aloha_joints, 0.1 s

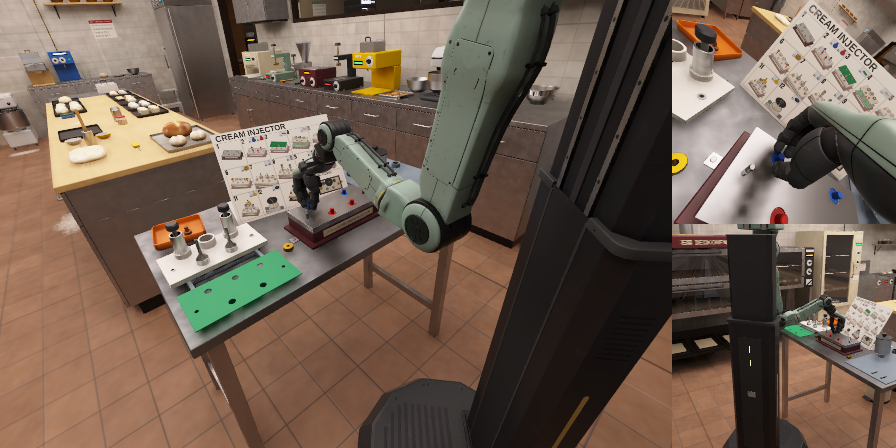R joints 48 4 108 3 -75 -5, 451 -360 81, 0 0 -100, 74 -67 0, 15, tips 19 38 148, 31 72 150, 8 72 150, -14 50 69. Torso joints 747. Base. Camera 211 472 535, 16 -83 -53, -99 -15 -6
[0.832, 0.064, 1.888, 0.061, -1.305, -0.091, 0.13, 0.019, 0.038, 0.148, 0.031, 0.072, 0.150, 0.008, 0.072, 0.150, -0.014, 0.050, 0.069, 0.747, 0.000, 0.000, 0.000]

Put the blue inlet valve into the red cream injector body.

[0.832, 0.064, 1.888, 0.061, -1.304, -0.091, 0.24, 0.019, 0.032, 0.149, 0.031, 0.079, 0.150, 0.008, 0.078, 0.150, -0.014, 0.049, 0.077, 0.747, 0.000, 0.000, 0.000]
